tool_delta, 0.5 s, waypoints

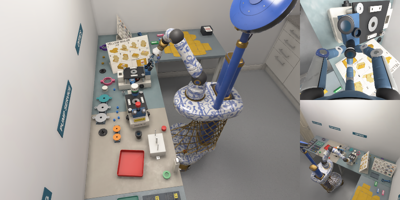R 12 1070 1408, -49 87 -3, -76 -41 50, 23, tips 0 -19 146, 17 11 146, -17 10 147. Base. Camera 2093, 0 75 66, 100 0 0

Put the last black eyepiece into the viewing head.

R500500501500500500509t500494501i505503500m495503500 B500500500
